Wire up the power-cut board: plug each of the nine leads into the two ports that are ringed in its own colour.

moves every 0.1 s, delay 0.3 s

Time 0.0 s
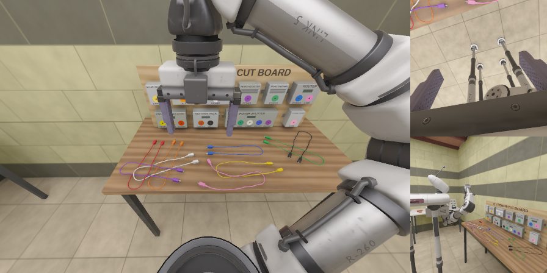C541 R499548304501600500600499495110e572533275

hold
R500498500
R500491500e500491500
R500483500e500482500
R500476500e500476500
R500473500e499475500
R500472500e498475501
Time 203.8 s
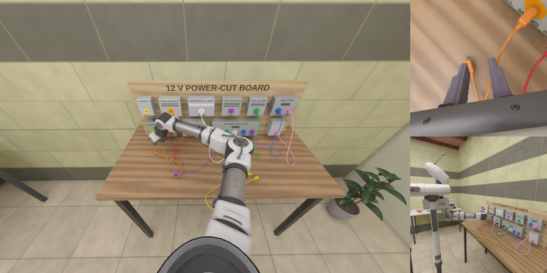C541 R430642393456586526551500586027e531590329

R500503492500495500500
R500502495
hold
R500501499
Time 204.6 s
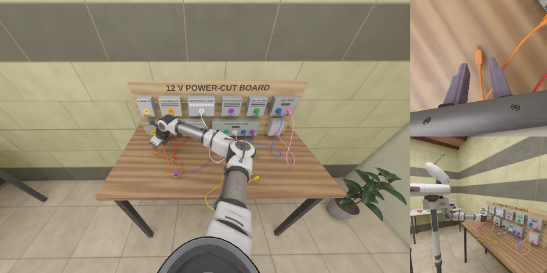C541 R430644388454587519538500592027e533593328

R490521502498505496500e485501504
R490525503498507495500e482499505
R493525502499506497500
R497522501
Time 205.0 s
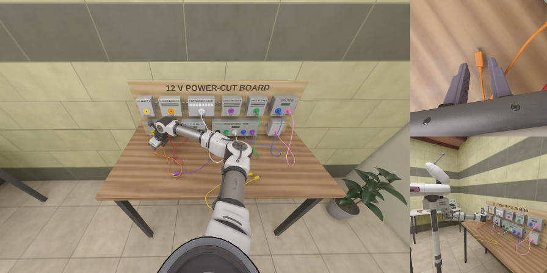C541 R427649389457588519542500591027e528594329

R500516500
R500510500
hold
hold
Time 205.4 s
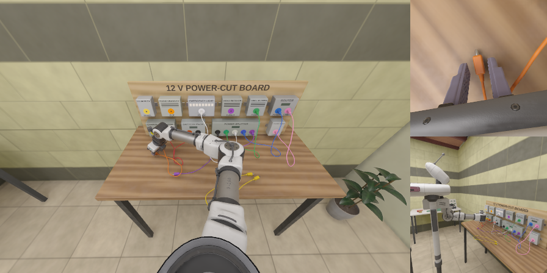C541 R425658390461590521547500588027e525596330

R500500500
R500500500500500499473
hold
hold
hold
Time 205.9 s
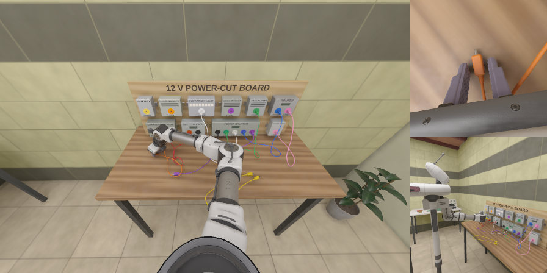C541 R425659390461590521547500588027e524597330

hold
hold
hold
hold
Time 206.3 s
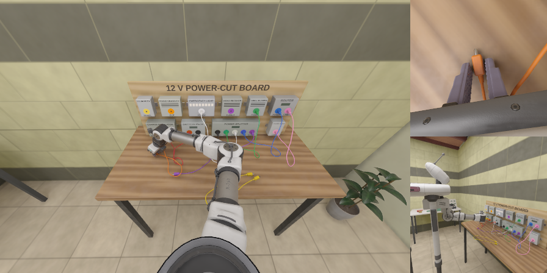C541 R425659390461590521547500588014e524597330

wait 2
R500491500
R500481500500501501500
R503469500500505501500e506483501
R505461501500509502500e510477500
R508460502501513502500
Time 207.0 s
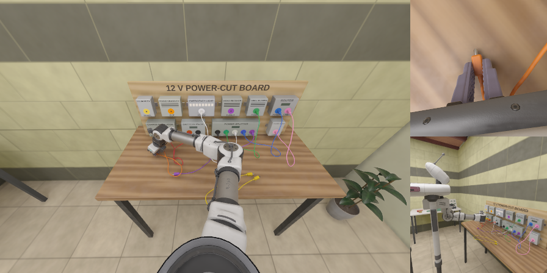C541 R425657390461590521547500588013e525595330

R510465501502517503500
R512469502502518503500
R514470503502518503500
R515470504502518502500e509479497
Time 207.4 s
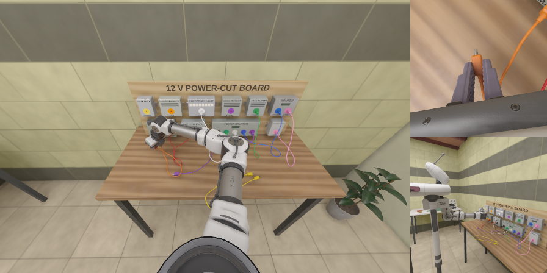C541 R428642390463589528560500580013e529587330

R516471504502519502500
R517472506503519502500
R517473507503518502500
R518474509503518501500
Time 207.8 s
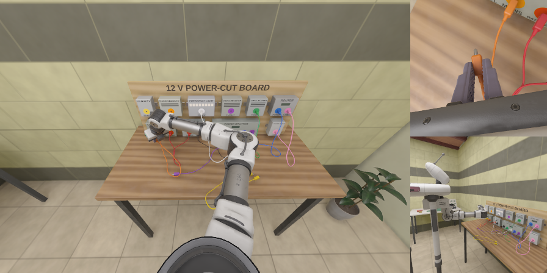C541 R434629391468586540579500562013e534579328

R518474511503518501500
R518476513503519501500e498482499
R518477516503519501500e495483500
R516479520503518501500e492486501
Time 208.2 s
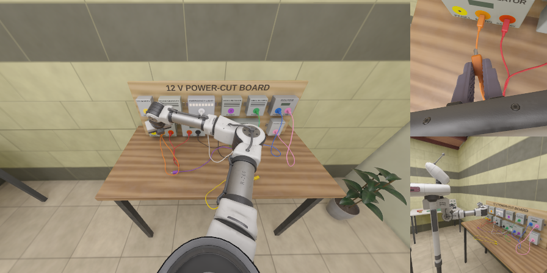C541 R441618395479583551592500538013e536573327

R514482524503517501500e487489503
R511486528502514500500e484492504
R507491528502509500500e484497505
R504496522501504500500e488499504
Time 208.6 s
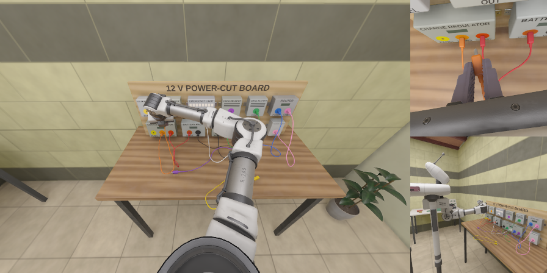C541 R448609402492581558599500513013e533567327

R501499515
hold
R500500502
hold
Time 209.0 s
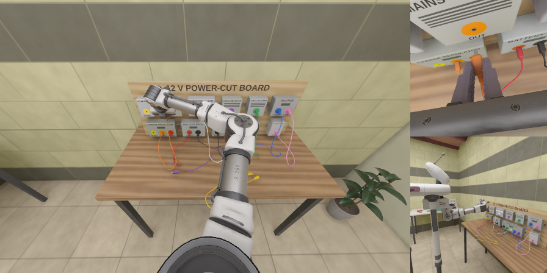C541 R451606412499580560600500501013e527566329

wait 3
R501500503
R501500506
R502500508
R502500507499500499500
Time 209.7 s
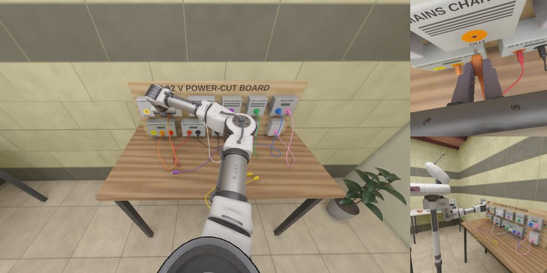C541 R451606413499579561600500502013e527566329

R501500508
R500500508
R500500508
R500500508
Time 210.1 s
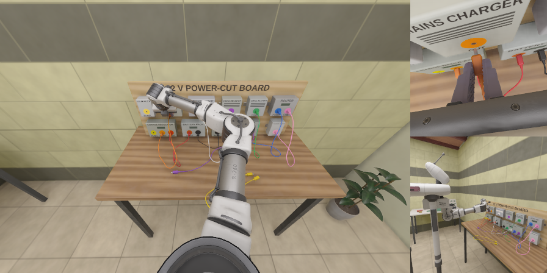C541 R451606417499580560600500502013e525567330

R500500509
R501500510
R501500511
R501500509
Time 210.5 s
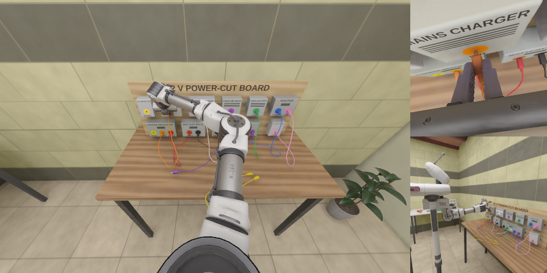C541 R451606419499581559600499502013e523568331

R501500509
hold
hold
R500500505
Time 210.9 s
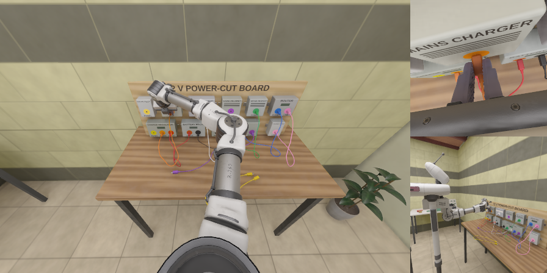C541 R451606421500582558600499502013e521568331

R500500501503500501514
hold
hold
hold
R500499498
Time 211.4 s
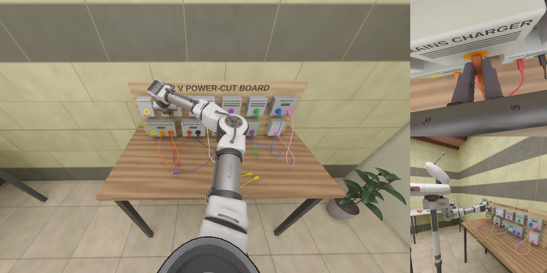C541 R451606420499581559600500502013e523568330

R501494493e506493497
R500487485501499500500
R500482472500496500500
R500481462500493500481
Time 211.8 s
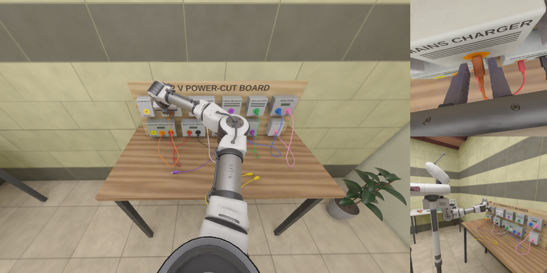C541 R451606420499580560600500502027e524567330

R501488461499487500500e531493488
R501498463498483499500e531499488
R501506467498481499500e531506488
R501510469498480500500e528510489
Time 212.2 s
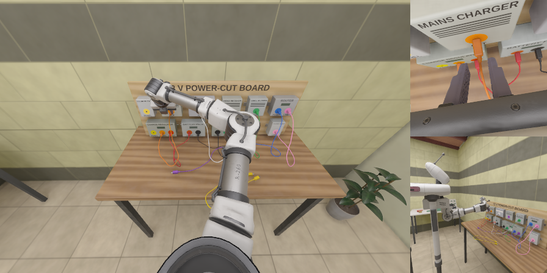C541 R451599408494580560600500509027e533563326

R502512470498480500500
R502513471499480499500
R502515472499480499500
R502516472498480499500
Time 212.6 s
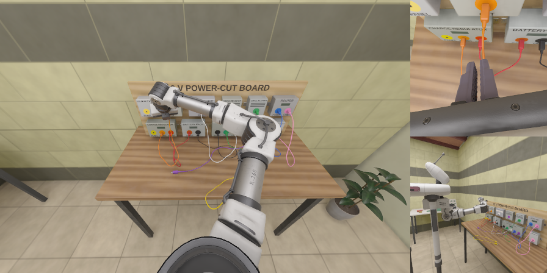C541 R452601394479581554593500536006e546566321

R503517473498480499500e519514489
R503517474499480499500
R503518474499481499500
R503520474499481499500
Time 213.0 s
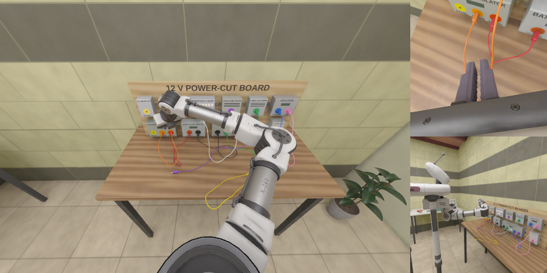C541 R453607382466583545579500561006e554573317

R504521476499480498500
R506522477499480498500
R506522478499480499500e511516490
R507523479499481499500
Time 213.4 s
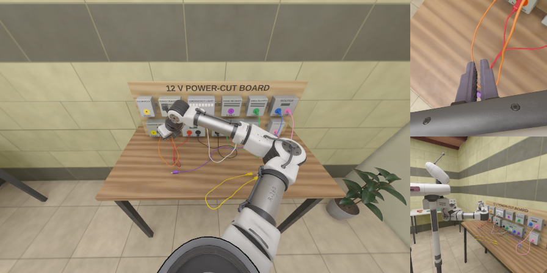C541 R454615371456584533559499581006e561581312

R509525481499481498500
R510527484499480498500
R511529488500480498500
R513530490500481498500e503518493
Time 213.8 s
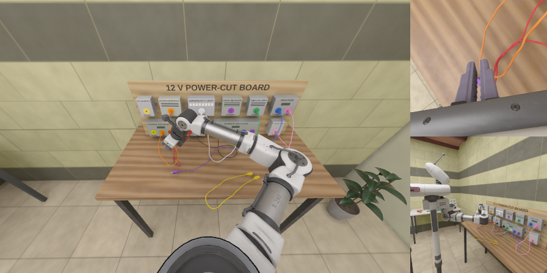C541 R457624362451585518534500594006e565588308

R515530494500485498500e505513492
R515528498500490499520
R512521501500494499500
R508513502
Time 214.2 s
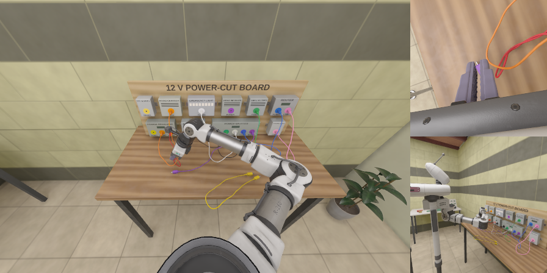C541 R462636357450586504507500600006e567596305

hold
R501502500500500500500
hold
hold
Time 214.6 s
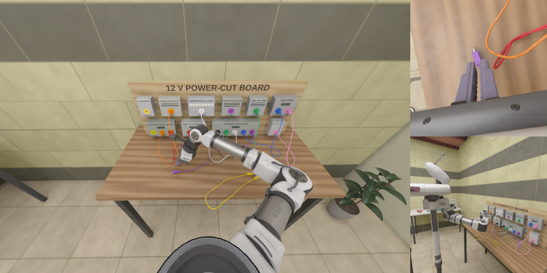C541 R466644357450587500499500600010e568599303

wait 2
R496507499500498500500
R491514497500495500500
R488522496499492500500
R489525497500490500500
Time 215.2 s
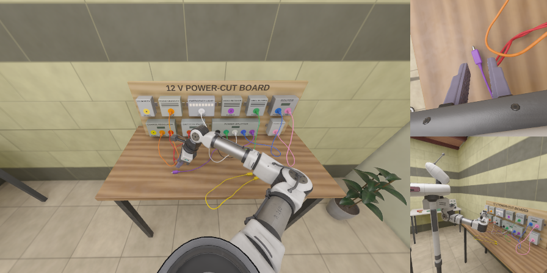C541 R466644357450587500499500600026e567600304

R493526498500492500500e491510505
R497523499
R499516499
R500510500
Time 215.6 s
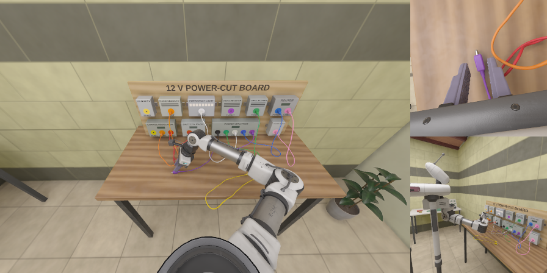C541 R462653356450587493487500599026e563605306

hold
R500502500
hold
R500500500500500499473
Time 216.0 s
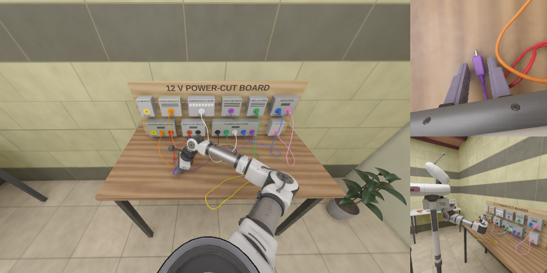C541 R461659355450586493486500599026e563607306

hold
hold
hold
hold
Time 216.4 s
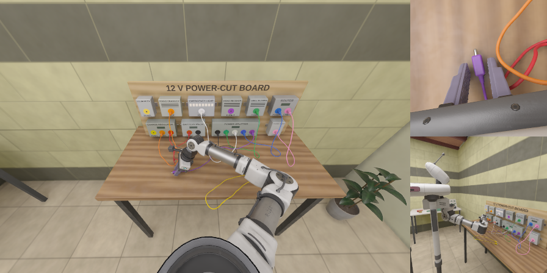C541 R461660355451587493486500599021e563607306

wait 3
R500491500
R499480500
R499466498500502501500e504483502
R498456496500505501500e507477501
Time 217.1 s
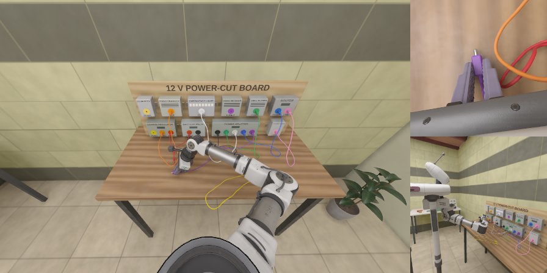C541 R461659355451587493486500599013e563607306

R499450494500510500500e509474499
R500450494500514500500e510474497
R505453497500517501500e512475493
R512457501499519501500e515476489
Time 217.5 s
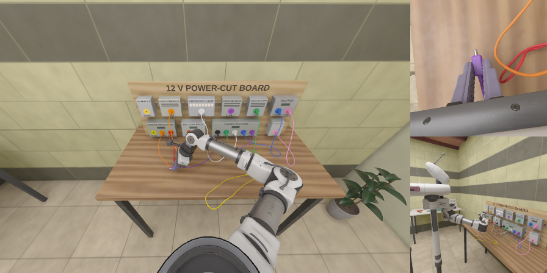C541 R461645355450587496491500600013e565598306

R520463506499520501500e514478487
R527469512500519501500e515482484
R532477517500519501500e514486483
R535483520500519501500e513489483
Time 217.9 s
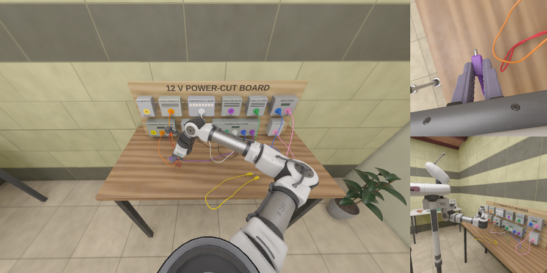C541 R464625354451587508516500599013e571588302

R537488522500519500500e514491482
R538491523500519500500e511491485
R537493524500519500500
R537494524501519500500
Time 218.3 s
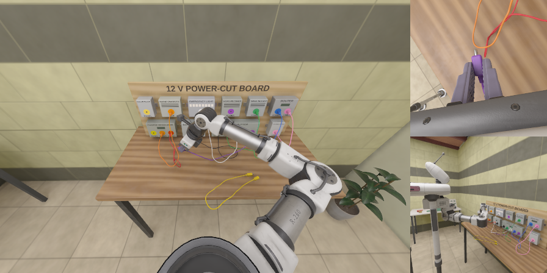C541 R478617361454586521543501590013e577583295

R537496523501520500500
R538496524500520500500e506493490
R537497524500519500500e505491491
R537497524500519500500e503490494
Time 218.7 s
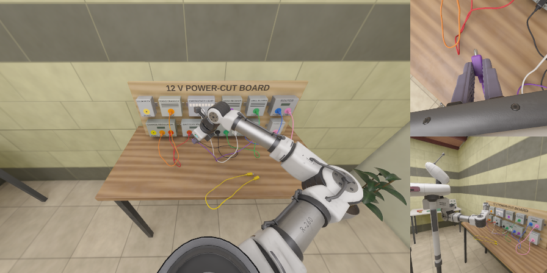C541 R493614371461586534566500575013e580581289

R537497524500519500500
R536495525501519500500
R536496525501520500500
R536494525500520500500e499490501
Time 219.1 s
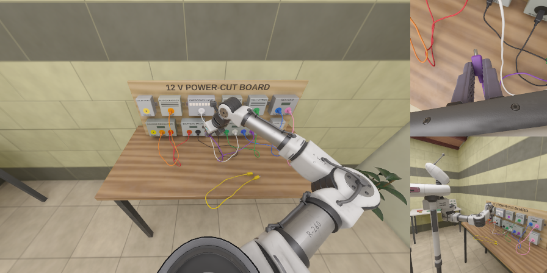C541 R508612381472586543584501554013e582576287

R536493525500519500500e496487505
R535492527500519500500
R534492533501518500500
R531490538501516500500
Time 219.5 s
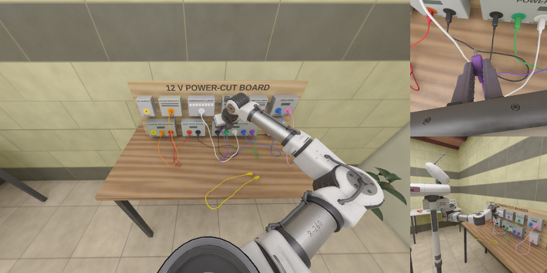C541 R524610392485586549596501528013e581574288

R522492537500510500500
R512495532500505499500e484495521
R504498523e487495516
R501499515
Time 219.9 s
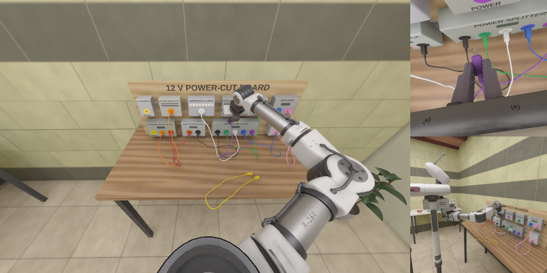C541 R537606406497585552600501504013e575571296

R499500507
hold
hold
hold
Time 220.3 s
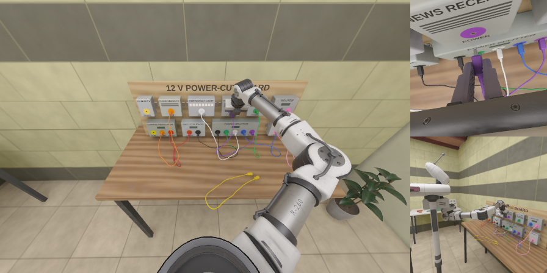C541 R539605415499585552600500502013e571570301

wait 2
R501500505
R502500510
R501501511
R501500509
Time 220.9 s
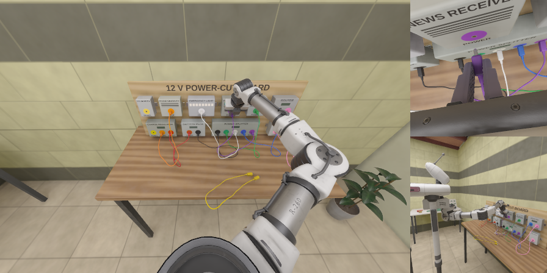C541 R539605415499585552600500502013e571570301

R500500508
R500500508
R500500509
R500500510
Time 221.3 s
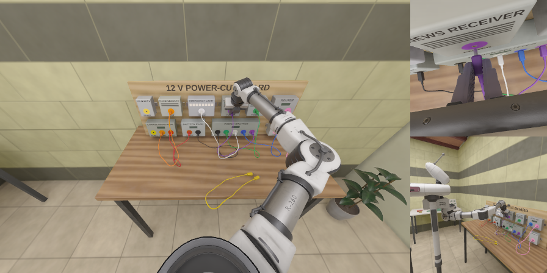C541 R539605419499585552600500502013e568571304

R500501510
R500501508
R500501507
hold
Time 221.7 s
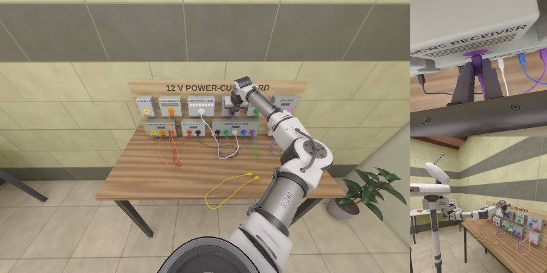C541 R539605422499586551600500502013e566571307

hold
R500501504
R500500501502500500514
hold
hold
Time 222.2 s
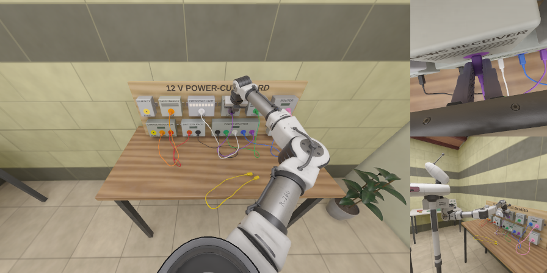C541 R539605422499586550600500502013e566571308

hold
hold
hold
R500499498
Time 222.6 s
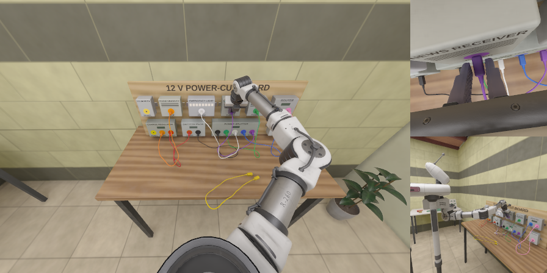C541 R539605422499586551600500502027e566571307

R500494493e505494494
R501488486e509491489
R502482473501503500500e517489479
R502483463500507500500e521488471
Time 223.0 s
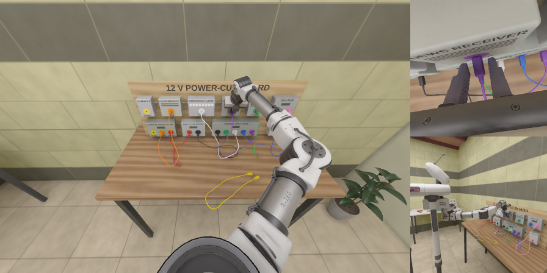C541 R539605421499586552600500502027e567570306

R504491460500512500500e520488471
R505502462499517501500e516490475
R506511466499519501500
R506514469499519500500
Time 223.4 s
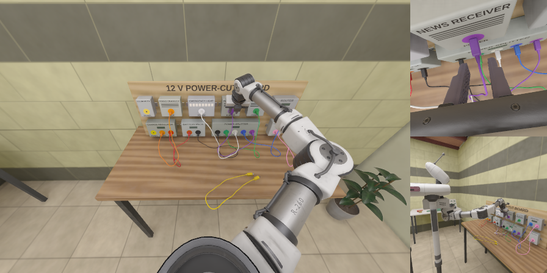C541 R540599410503585552600500495027e574565296

R506518470499519500500
R506520472499520501500e506498489
R506521473499520501500
R507522474499519500500
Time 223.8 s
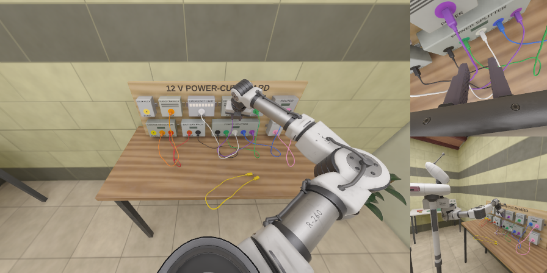C541 R543603395516585550595500469027e579564288

R507523475499519500500
R508524475499520501500
R507524476499520501500e503504496
R507525476499519500500e501504499
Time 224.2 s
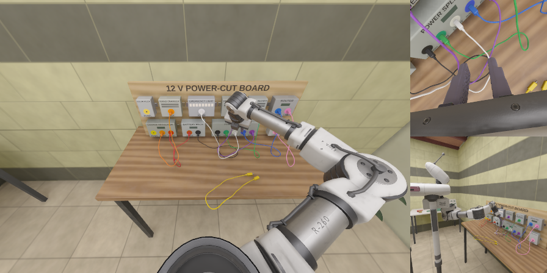C541 R545612384529586543583500444027e581565285

R507524477499519500500e501506500
R508525477499520501500e503509498
R508525476500520501500
R507525476500519500500
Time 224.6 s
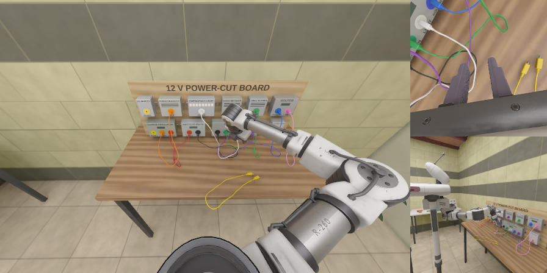C541 R549622374539586532563500423027e582567284

R507526476499519500500
R508526476499519500500
R508526476499515500500e505512493
R507523478500510500500e505509491
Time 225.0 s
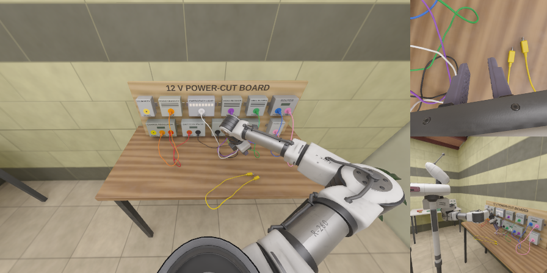C541 R552632364546586520540501408027e583572284

R505517484500506500500
R503510490
R502505495
hold
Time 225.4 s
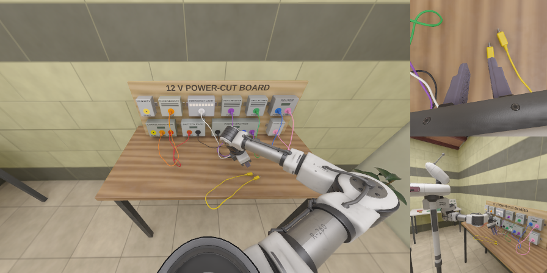C541 R555642355549586511521500402027e585577281

hold
hold
R504507501500501501500
R509514500500503501500
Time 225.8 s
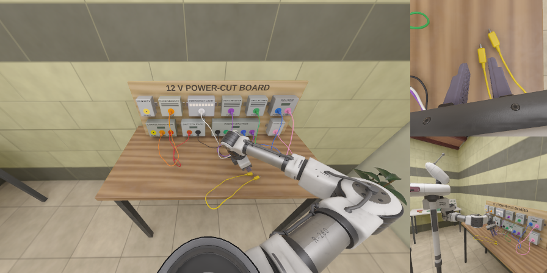C541 R556644353549587510520500402027e585578280

R513521500500506500500
R512524500500507500500
R508525500500505500500e499511502
R504523500
R501517500
